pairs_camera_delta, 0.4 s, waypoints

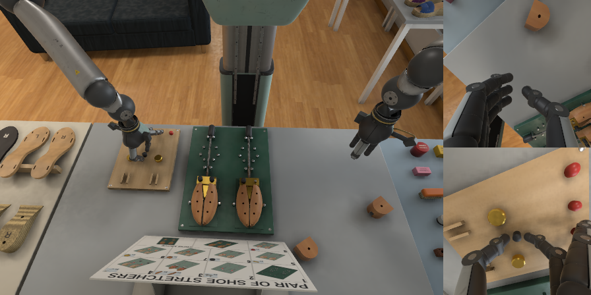R -278 19 914, 3 57 82, 31 -79 53, 23, tips 0 -22 145, 23 100 132, 0 19 146, -23 101 130. L 405 10 756, 3 57 82, -68 62 -40, 15, tips 0 17 145, 23 -16 147, 0 -15 147, -23 -15 147. Base. Camera 775, -2 -57 -82

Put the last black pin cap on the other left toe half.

R: position x=+0 y=+0 z=+0 grip=-23 thumb thumb_x=+0 thumb_y=+9 thumb_z=+0 index index_x=+0 index_y=+2 index_z=-2 middle middle_x=+0 middle_y=-7 middle_z=+0 ring ring_x=+0 ring_y=+1 ring_z=-1 | L: position x=+0 y=+0 z=+0 grip=-1 thumb thumb_x=+0 thumb_y=+0 thumb_z=+0 index index_x=+0 index_y=+0 index_z=+0 middle middle_x=+0 middle_y=+0 middle_z=+0 ring ring_x=+0 ring_y=-1 ring_z=+0 | base forward=+0 left=+0 turn_left=+0.0
